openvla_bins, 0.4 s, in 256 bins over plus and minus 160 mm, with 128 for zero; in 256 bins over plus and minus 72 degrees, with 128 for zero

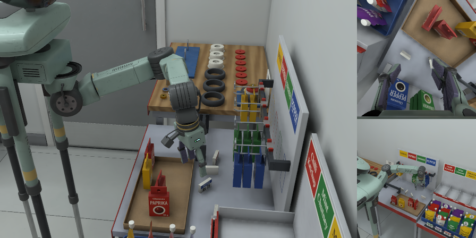R 50 135 1157, 16 80 58, -49 -45 75, 74. Base. Camera 918, 0 -85 -52

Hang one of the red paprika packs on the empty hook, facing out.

79 142 130 128 79 97 157 128 128 128
